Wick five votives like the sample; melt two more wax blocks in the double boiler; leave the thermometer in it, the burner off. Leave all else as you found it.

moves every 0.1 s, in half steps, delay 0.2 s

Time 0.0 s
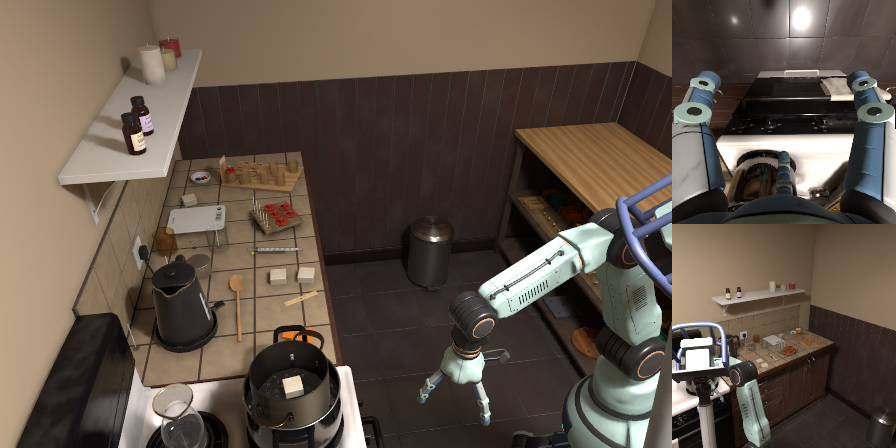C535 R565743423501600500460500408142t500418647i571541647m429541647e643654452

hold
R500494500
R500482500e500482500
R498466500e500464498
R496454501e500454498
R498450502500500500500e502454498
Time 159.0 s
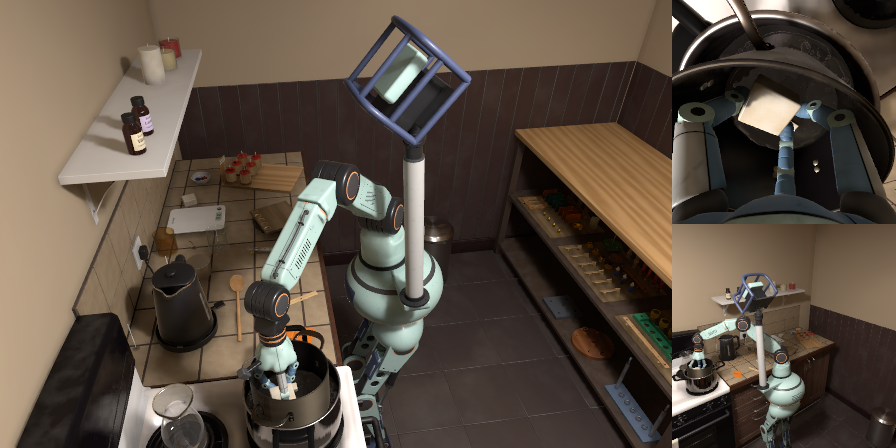C535 R463745429505599487470514594044t500450648i515513647m485513647e497653511

hold
hold
Rt500487499i505496500m496497500
Rt500484499i507494500
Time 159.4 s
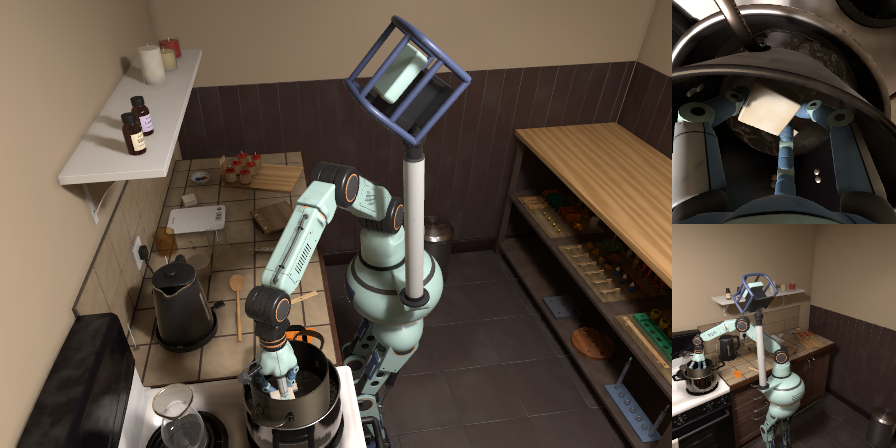C535 R463747429505599487470514594044t500450648i515513647m485513647e496654510

Rt500484498i509495500
R500500500t500484497i504499500
Rt500491499i499502500
Ri496503500
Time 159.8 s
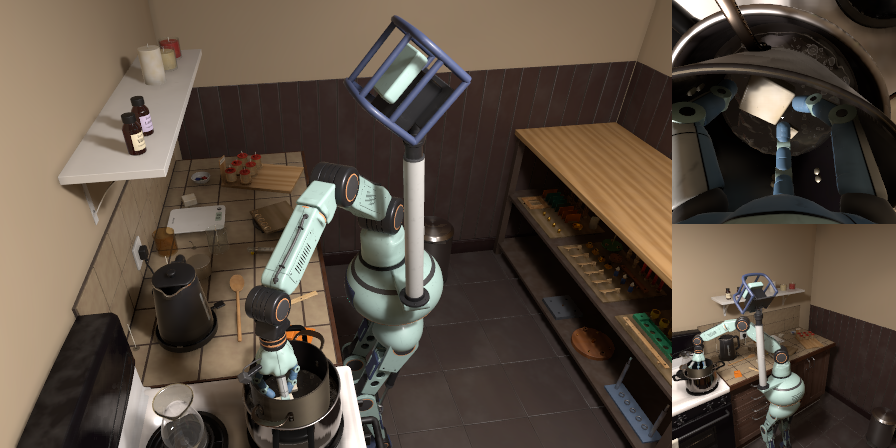C535 R463747429505599487470514594060t500430646i523507647m482510647e496654510

Rt500499501
Rt500498501
hold
Rt500496500i499500500
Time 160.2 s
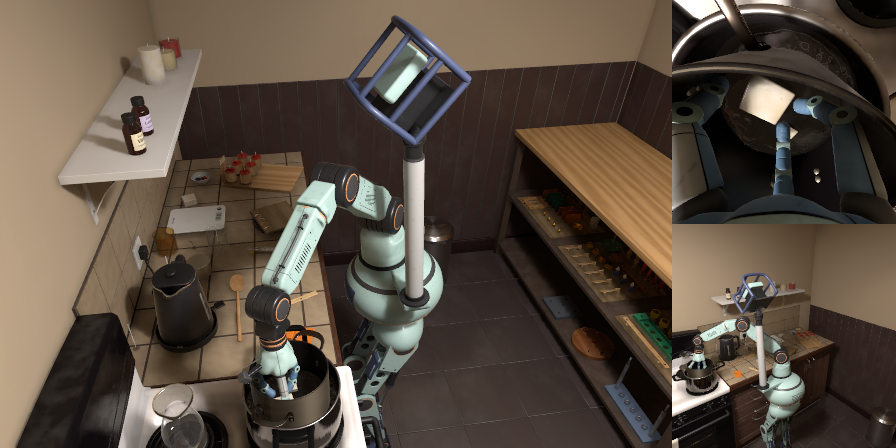C535 R463747429505599487470514594061t500427647i519510647m481510647e496654510

Rt500494498
Rt500493497
R500498498t500493496
R500478498t500494496
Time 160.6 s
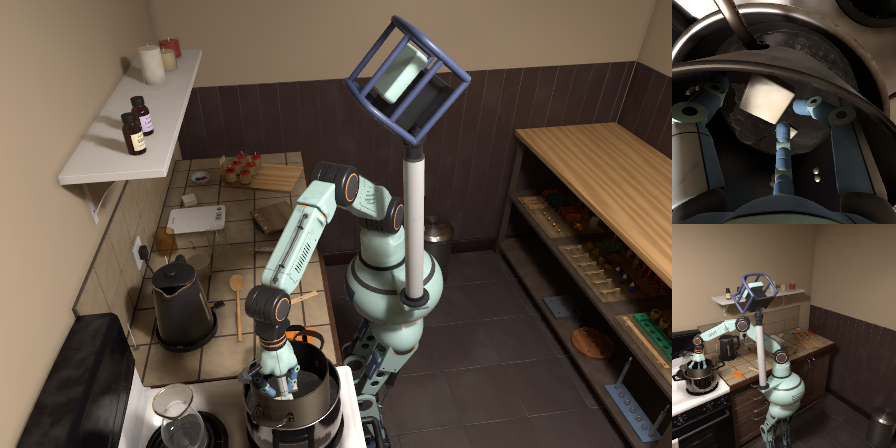C535 R463747429505599487469514594062t500425647i518510646m481510647e496654510

R500456498
R500434498t500496498
R500420498500502500500t500497500
R500404498502504500500t500501502
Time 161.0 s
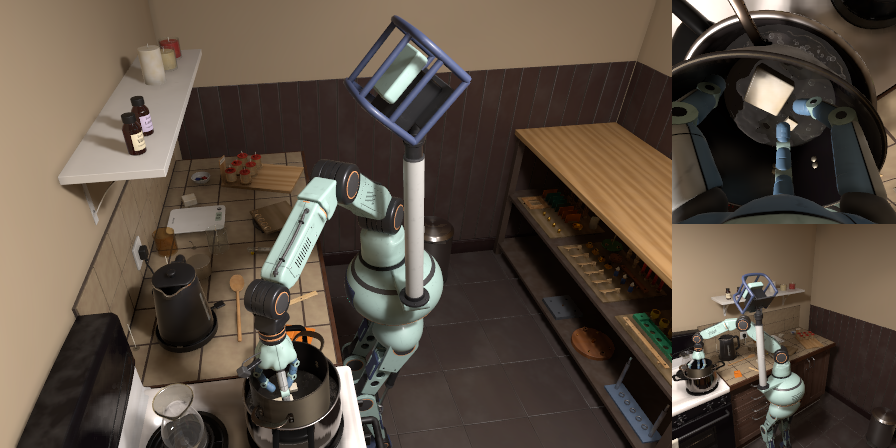C535 R463739429505599487469514594063t500424645i518510646m481510647e497652512

R499402506502506500500t500505503
R495434544502506500500t500505503
R488472585502504500500t500502501
R486492603502504500500t500500499
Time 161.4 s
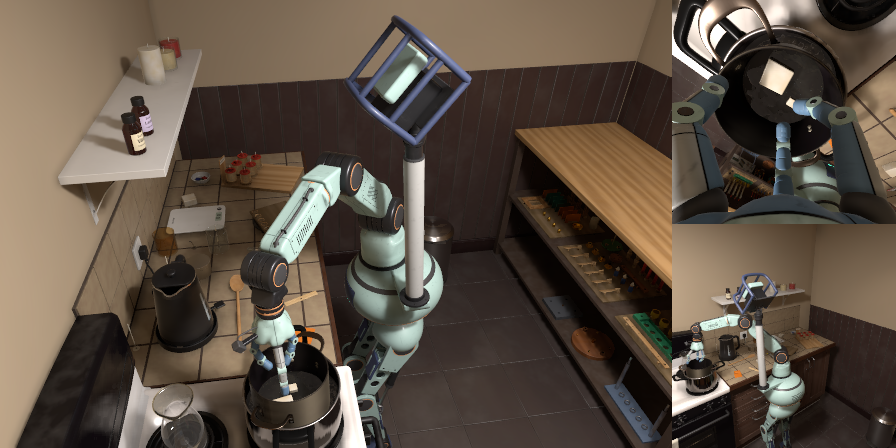C535 R463721433504599488473512595060t500428648i518510646m481510647e500646518

R488496608504504501500
R488500606504504499500
R487500601504504499500
R486500603504504501500
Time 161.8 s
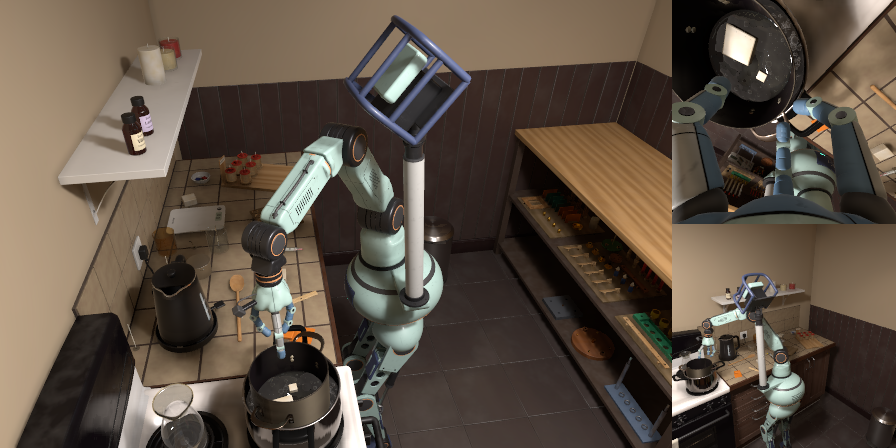C535 R460720456503599489475511596060t500428647i518510646m481510647e503635534

R486500605504504501500
R488500606504504501500
R488500604504504501500
R486500603504504501500
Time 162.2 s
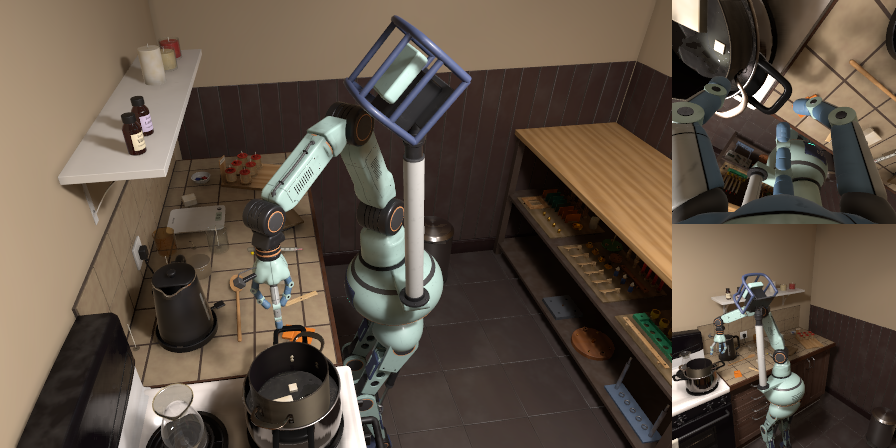C535 R457720480502600491479509597060t500428647i518510646m481510647e508628549

R486500605504504499500
R486500603504504499500
R486502603504504501500
R486504603504506501500
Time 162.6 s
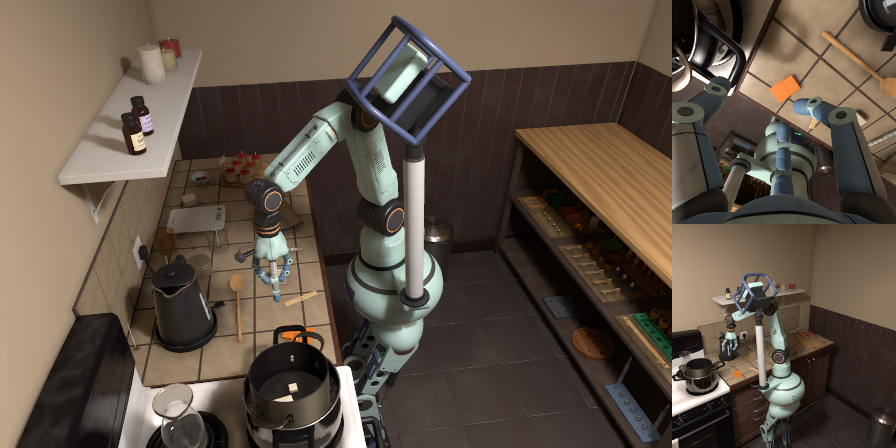C535 R454720503502600492482508598060t500428647i518510646m481510647e514625561

R486508605504506501500
R486512603504504501500
R486516603506504501500
R485522603506504501500
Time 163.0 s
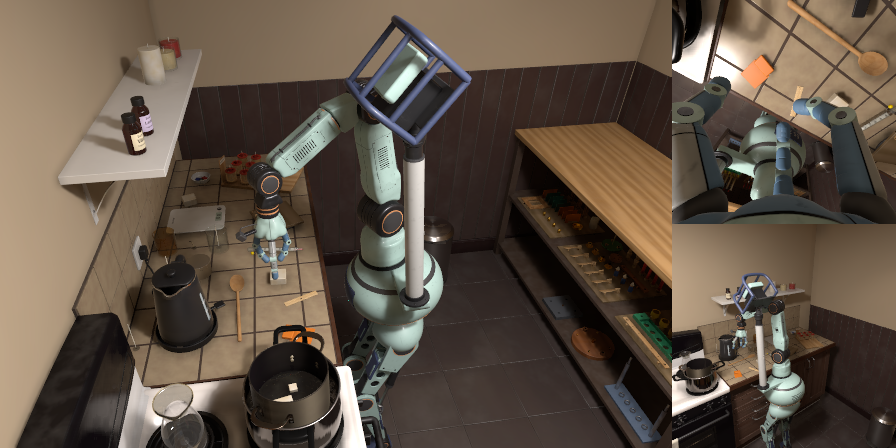C535 R452722526502600494485507599060t500428647i518510646m481510647e521623568

R485528601504504501500
R485538599504504501500
R487546593506504501500
R488558587506504501500
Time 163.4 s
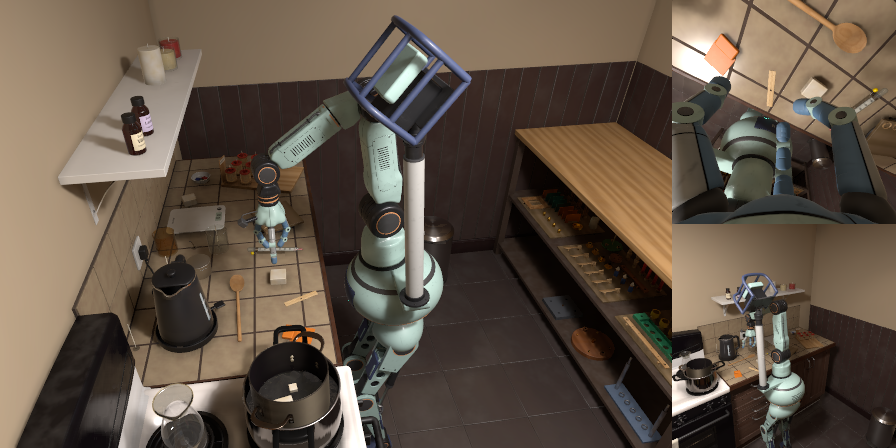C535 R449728548501600495489505599060t500428647i518510646m481510647e522623569

R488568579504504501500
R488582567504504501500
R491588551504504501500
R493584533504504501500
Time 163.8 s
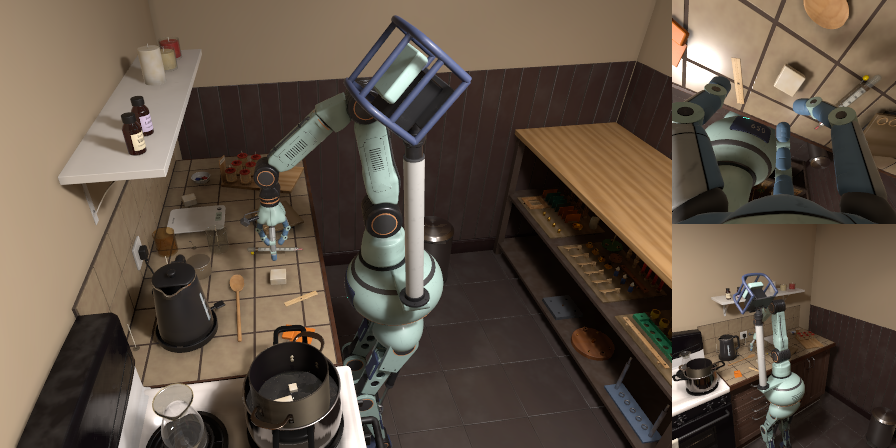C535 R447743566501600497492503600060t500428647i518510646m481510647e513624569

R496572518504504501500
R498556508
R499540504502502502500
R500520502502502502500
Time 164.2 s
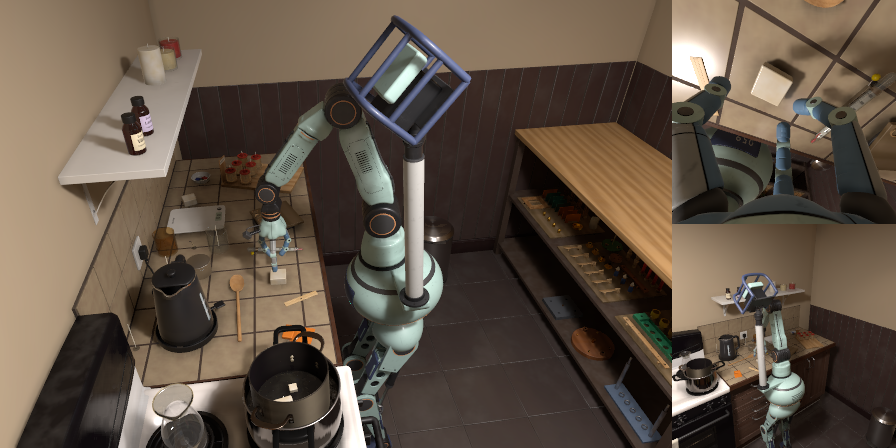C535 R446759571501600499495501600060t500428647i518510646m481510647e500628570

R500506500
hold
hold
hold
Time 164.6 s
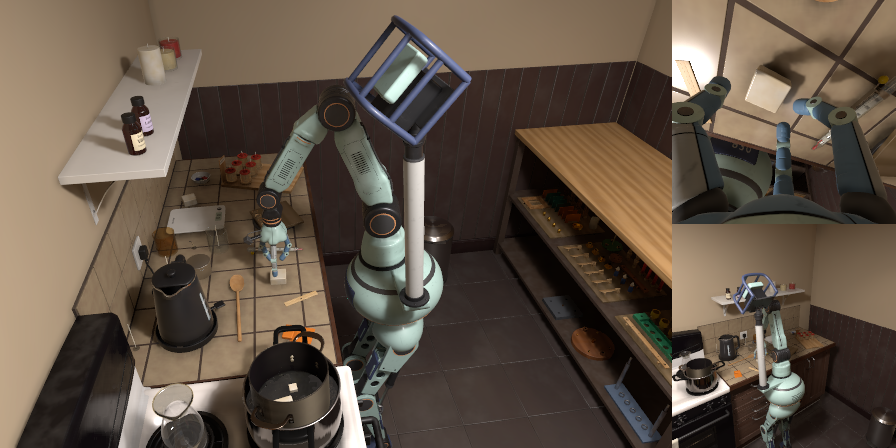C535 R446761571500600500495500600060t500428647i518510646m481510647e498629570

R505512505500498500500
R509524508500496500500
R505534505
R502538502
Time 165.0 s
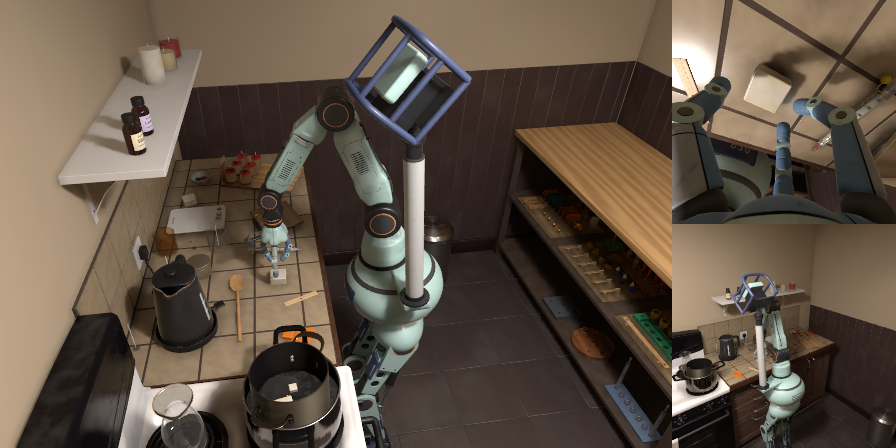C535 R447764572500600500494500600060t500428647i518510646m481510647e497629570

R500536500
R500532500
R500526500
R500518500
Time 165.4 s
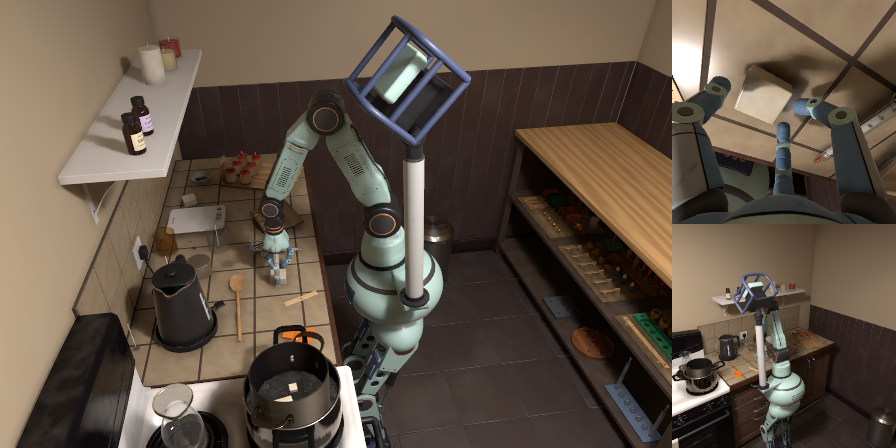C535 R448772572500600500494500600060t500428647i518510646m481510647e489633570

R500510500
hold
hold
Rt500511501
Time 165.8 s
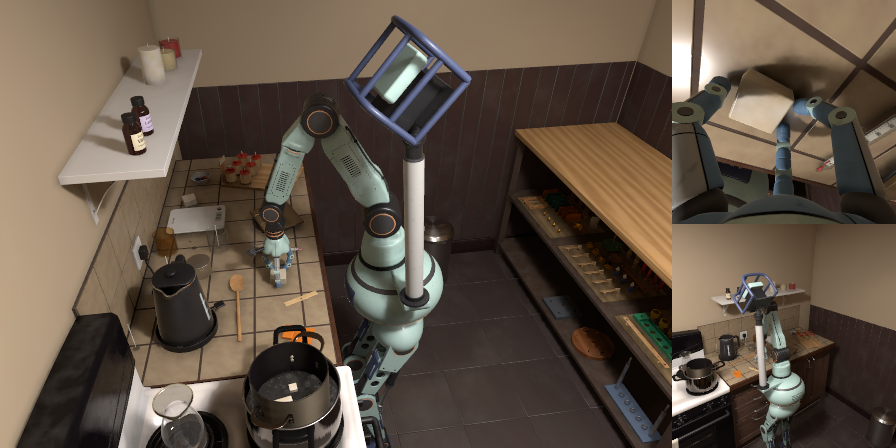C535 R448774572500600500494500600060t500428647i518510646m481510647e487634570

Rt500519502
Rt500519502
Rt500518500
Rt500516499
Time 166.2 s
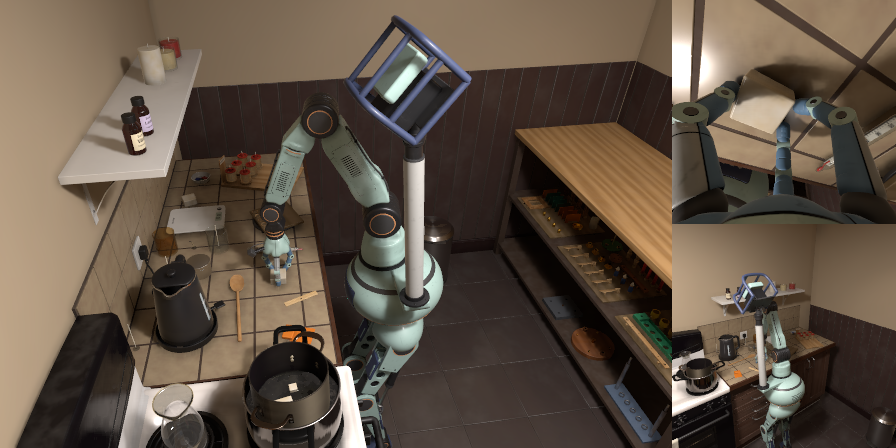C535 R448774572500600500494500600050t500444649i518510647m481510647e487634570

Rt500517498m499498499
Rt500519498i501496500
Rt500519497i501492499m498496499
Rt500519497i500490499
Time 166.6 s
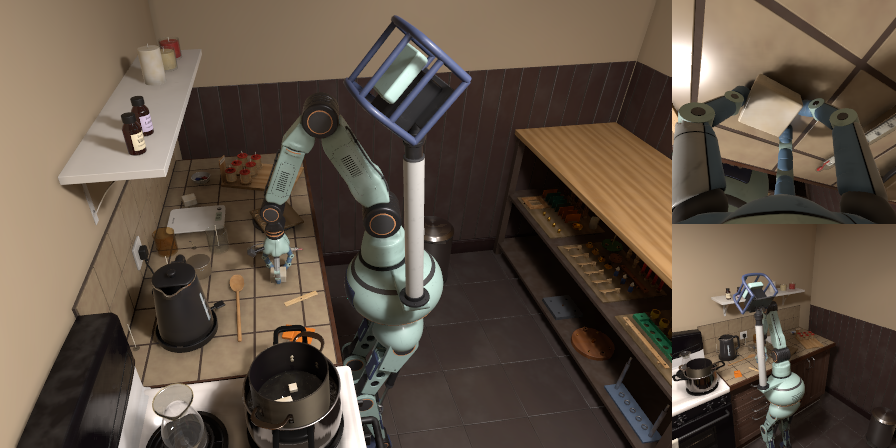C535 R448774572500600500494500600049t500451648i518515647m480515647e487634570

Rt500519497i498489498m498495500
hold
hold
R500480500
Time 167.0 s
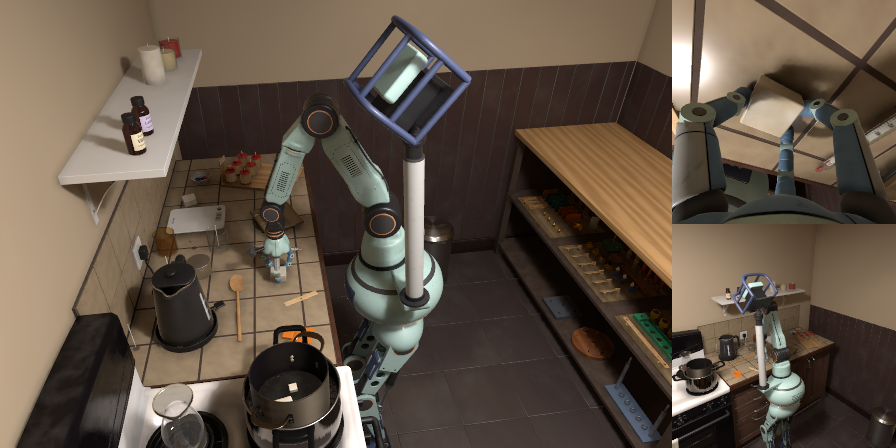C535 R448774572500600500494500600049t500452648i518516647m480516647e487634570

R500456500
R502436498
R503422495500498500500
R502408488498496500500
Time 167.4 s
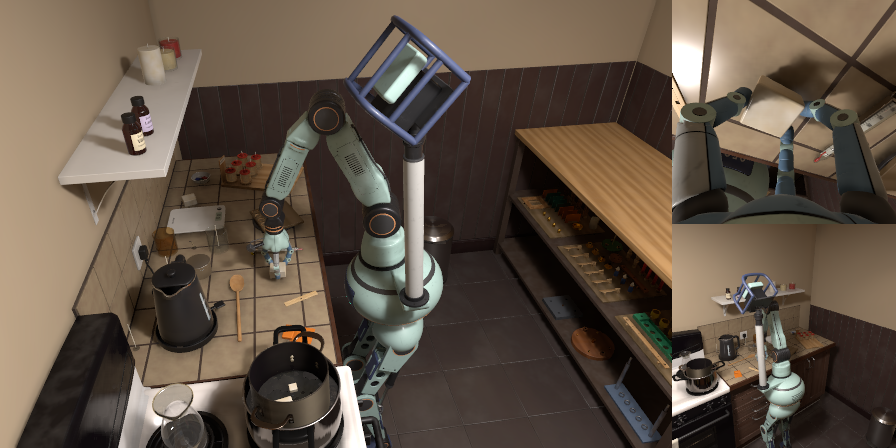C535 R448766572500600500494500600049t500452648i518516647m480516647e495630570

R505400478496496497500
R507402467498496498500
R509408455498496500500
R512416441496496499500
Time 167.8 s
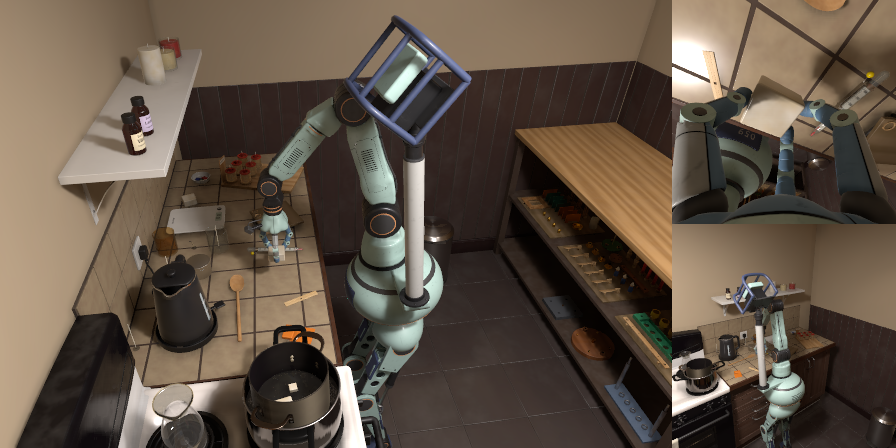C535 R449745567500600499491501600049t500452648i518516647m480516647e514624569

R515426430496496497500
R515434419496496497500
R516446413496496499500
R518456406496496499500
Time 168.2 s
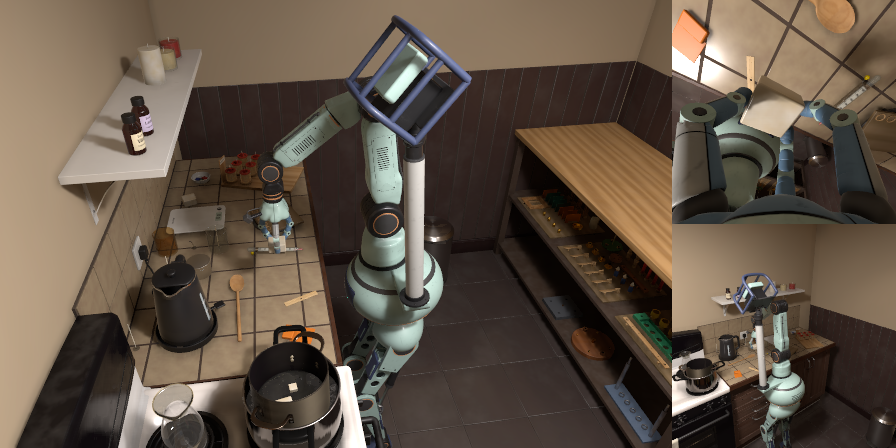C535 R452728553500600497487503599049t500452648i518516647m480516647e526623570

R519464402496496499500
R519472400496496497500
R519478398496494497500
R520486396494494499500
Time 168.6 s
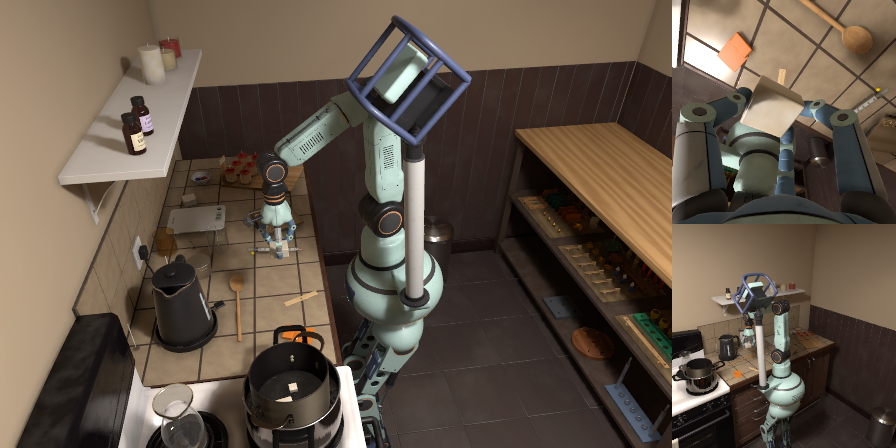C535 R456719532501600496484504599049t500452648i518516647m480516647e527622571

R520490394
R520494396496496499500
R520498396496496499500
R521502392494496499500
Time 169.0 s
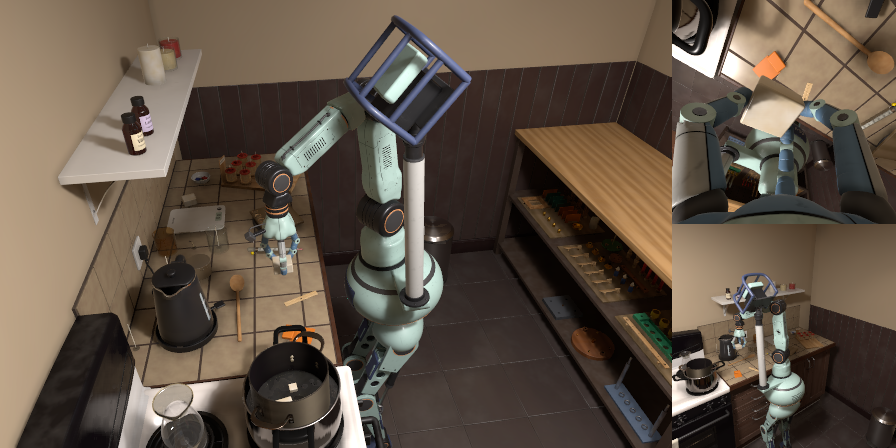C535 R460716509501600494481506598049t500452648i518516647m480516647e521623567

R521502392494496499500
R521502392496496499500
R520504394496496499500
R520504394496496499500
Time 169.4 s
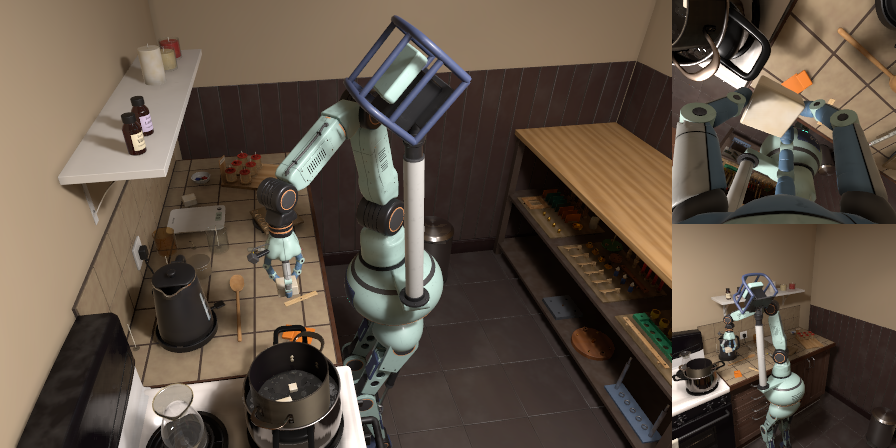C535 R465716486502600492478508597049t500452648i518516647m480516647e514625556

R520502396496496499500
R520502396494494499500
R520502394
R520502396496496499500
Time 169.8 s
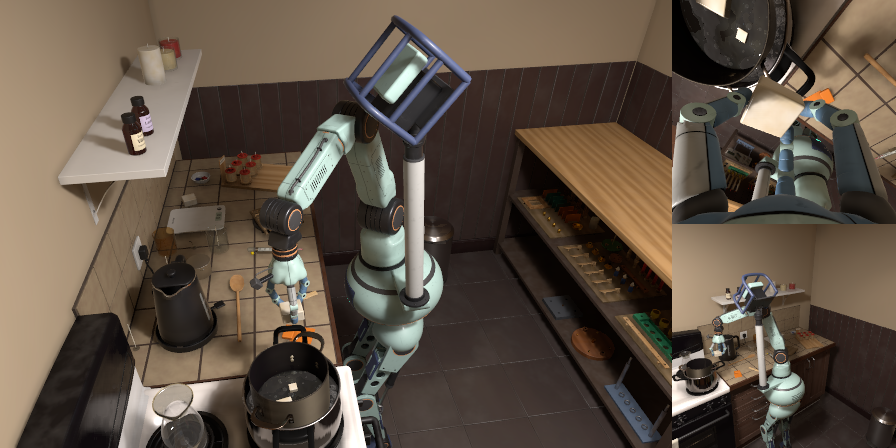C535 R469716463503599490474510596049t500453648i518516647m480516647e509630542

R519502398496496499500
R519502410496496499500
R516502426496496499500
R511500447496496499500
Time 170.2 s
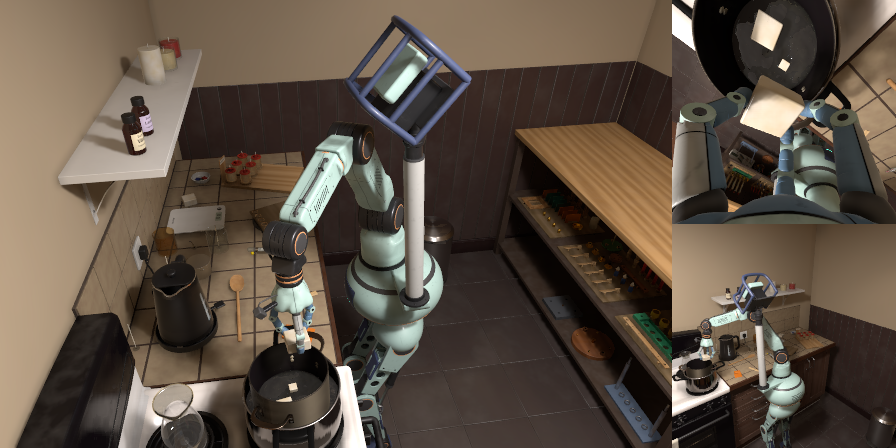C535 R474716441504599489472512595049t500453648i518516647m480516647e506638526

R508500463
R504500480
hold
R500500502498500500500
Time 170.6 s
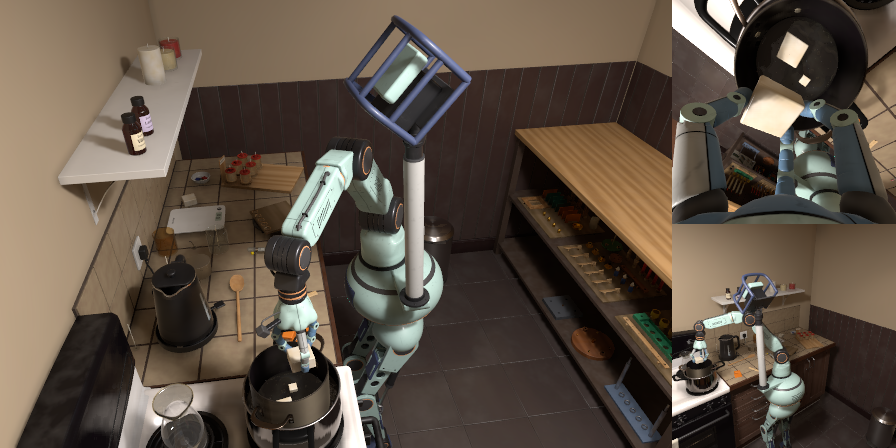C535 R476716432504599488470513595049t500453648i518516647m480516647e506642520

hold
hold
hold
R498516500
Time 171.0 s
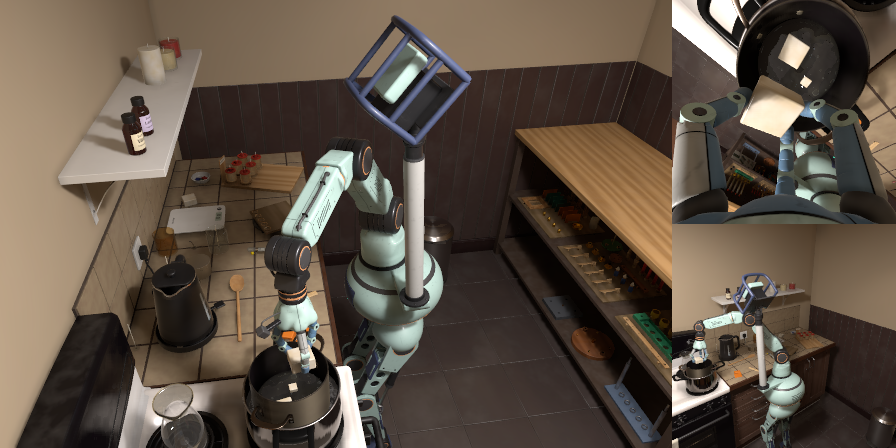C535 R475716432504599487470514594049t500453648i518516647m480516647e506642520

R498534500
R500548498
R500556498
R500562500
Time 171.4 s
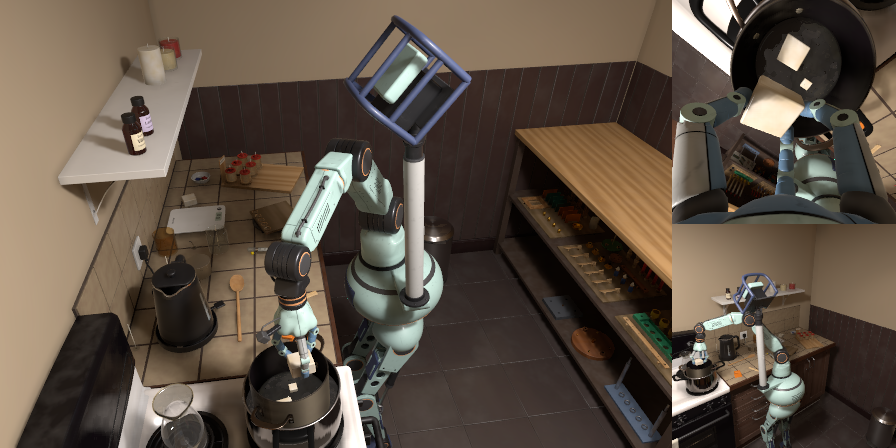C535 R475723432504599487470514594049t500453648i518516647m480516647e505642519

R500566500
R500564500
R500560500
R500548500
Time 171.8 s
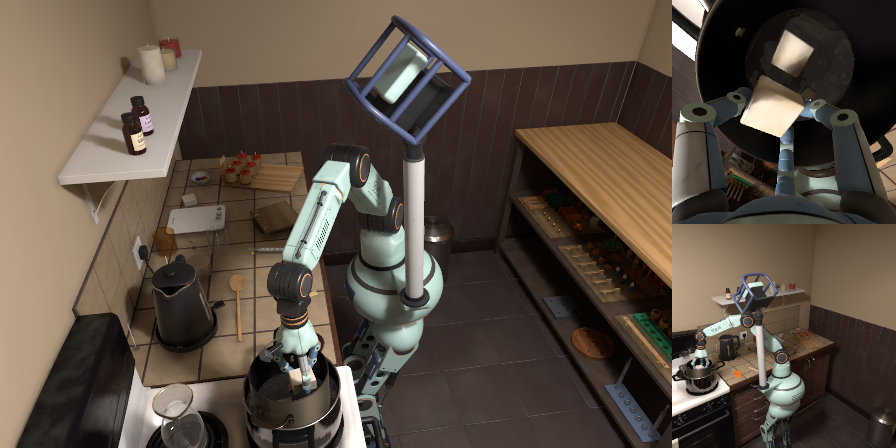C535 R475737432504599487470514594049t500453648i518516647m480516647e503645516

R500540500
R500528500
R502520500
hold
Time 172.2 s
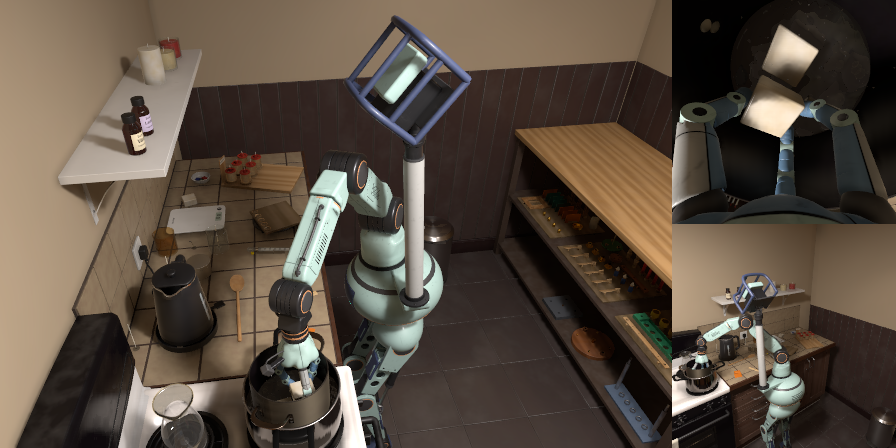C535 R475746432504599487470514594049t500453648i518516647m480516647e502648514

hold
R500500500t500508498m498495500
hold
Rt500492499i502496499m502493499
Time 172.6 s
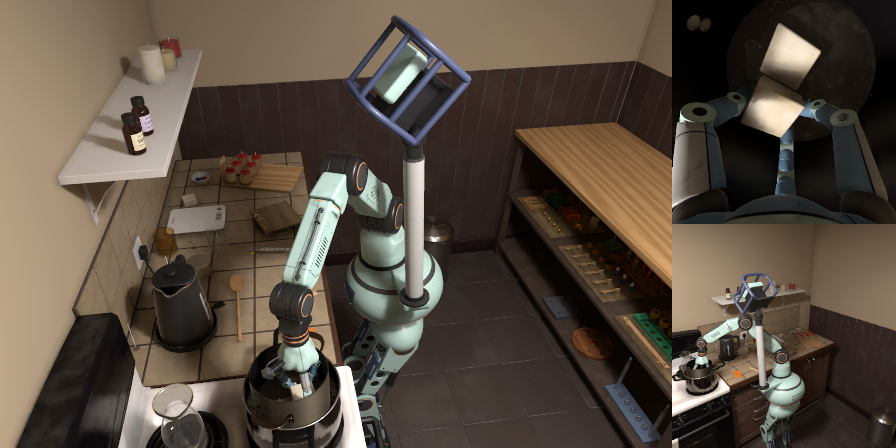C535 R475747432504599487470514594049t500452648i518516647m480516648e502648513

Rt500484499i502496499m504489498
Rt500484498m505487497
Rt500484497
Rt500491499m500501500
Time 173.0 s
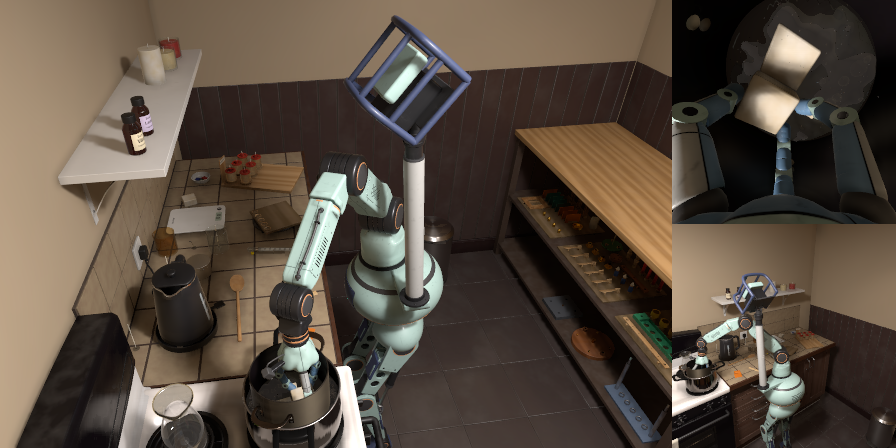C535 R475747432504599487470514594053t500437646i519511647m483506646e502648513

Rt500497501m498506501
Rt500500502m498507502
Rt500499501
hold
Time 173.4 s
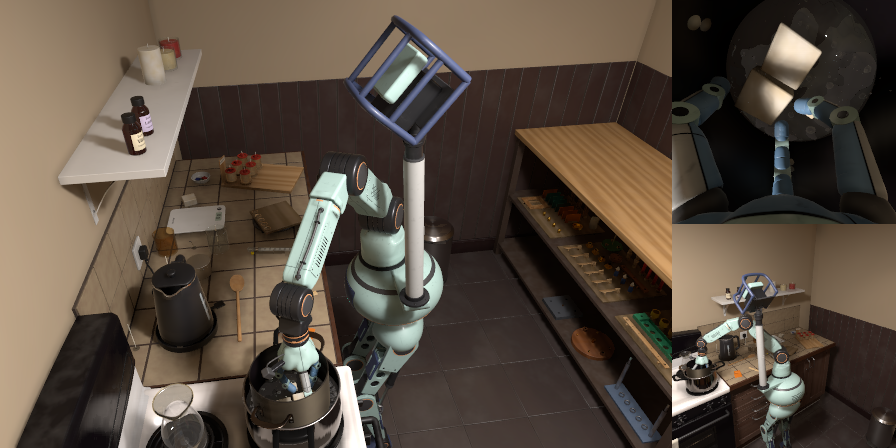C535 R475747432504599487470514594059t500429646i520511646m483508646e502648513

hold
R500482500
R500464500
R502446502t500501500
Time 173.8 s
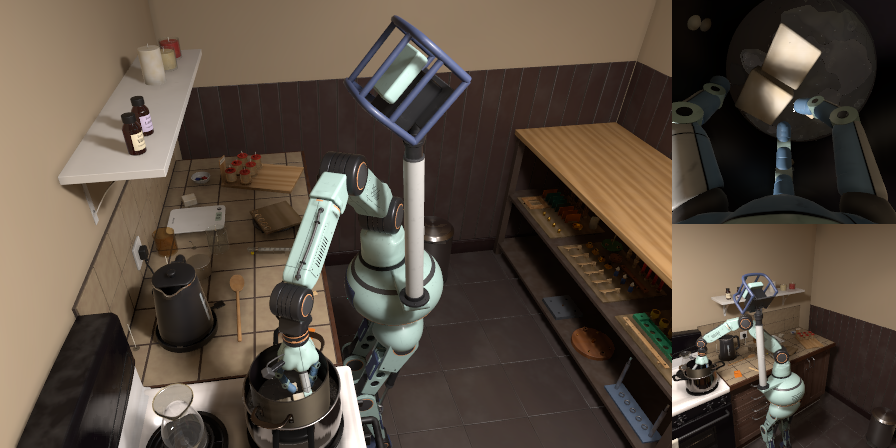C535 R475746432504599487470514594061t500427646i520511646m482510647e502648514

R500432502
R500416500
R500406500
R502410500t500497500
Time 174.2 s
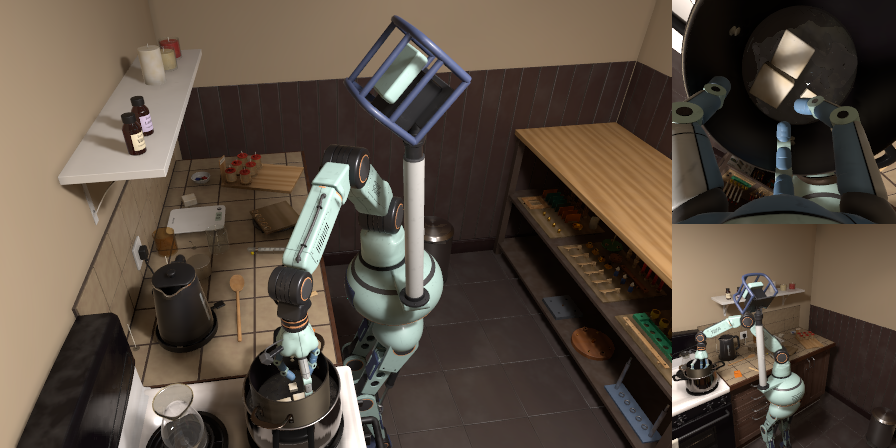C535 R475731432504599487470514594060t500429647i520511646m482510647e504644518

R500416500t500496500
R500434502t500499500
R500450500t500501500
R500472500t500502500
